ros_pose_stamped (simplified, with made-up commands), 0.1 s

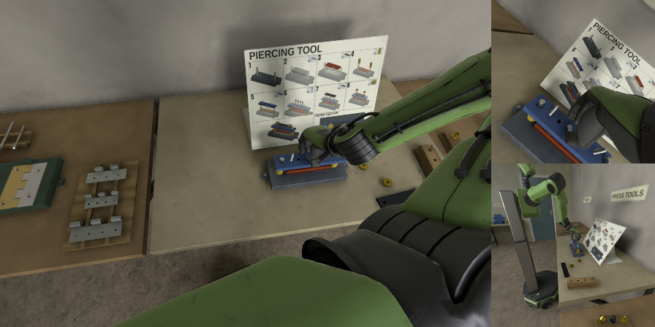R 386 -332 107, 1 -3 -100, 99 -11 1, 23, tips 15 28 124, 24 65 125, 6 66 125, -10 40 66. Base. Camera 113 -26 672, 48 -19 -86, -37 -93 0
pose: {position: {x: 0.3856, y: -0.3316, z: 0.1070}, orientation: {x: 0.743, y: 0.669, z: -0.008, w: 0.013}}
gripper: {position: 0.0227}
thumb: {thumb_x: 0.0145, thumb_y: 0.0278, thumb_z: 0.1244}
index: {index_x: 0.0240, index_y: 0.0654, index_z: 0.1251}
middle: {middle_x: 0.0059, middle_y: 0.0658, middle_z: 0.1254}
ring: {ring_x: -0.0099, ring_y: 0.0401, ring_z: 0.0656}
base: {forward: 0.0000, left: 0.0000, turn_left: 0.000}

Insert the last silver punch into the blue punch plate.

pose: {position: {x: 0.3855, y: -0.3318, z: 0.1103}, orientation: {x: 0.743, y: 0.669, z: -0.007, w: 0.013}}
gripper: {position: 0.0225}
thumb: {thumb_x: 0.0146, thumb_y: 0.0277, thumb_z: 0.1244}
index: {index_x: 0.0240, index_y: 0.0649, index_z: 0.1251}
middle: {middle_x: 0.0059, middle_y: 0.0659, middle_z: 0.1253}
ring: {ring_x: -0.0099, ring_y: 0.0401, ring_z: 0.0657}
base: {forward: -0.0001, left: 0.0000, turn_left: 0.000}
